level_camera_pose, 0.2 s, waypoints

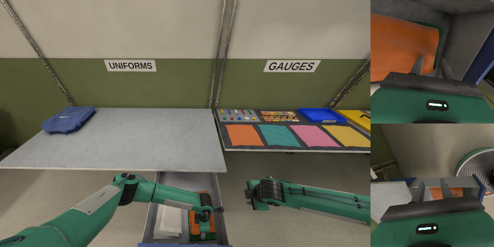R 311 675 236, 1 97 25, -2 25 -97, 41. L 91 868 140, 0 95 -31, -2 -31 -95, 45. Base. Head 0 40. Camera 1563, 0 64 77, 100 0 0
R578669309501597525498525403041 L523717285500595469498469405045 B500500500 E500500

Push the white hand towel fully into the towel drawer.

L523717285500595469498469405047 E499500
